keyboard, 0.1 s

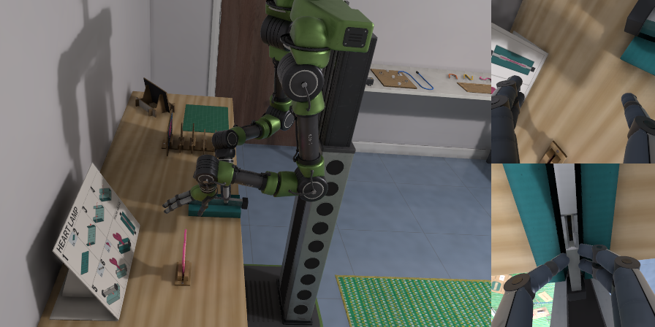R 26 1040 1415, 8 99 7, -7 -7 100, 10, tips 0 -13 143, 12 13 145, -12 14 146. L -118 999 1268, -56 82 11, 75 46 47, 126, tips 0 75 145, 12 -74 147, -12 -74 147. Base. Camera 1098, 5 53 85, 100 -10 0

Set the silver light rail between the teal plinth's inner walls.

R> f1 x10
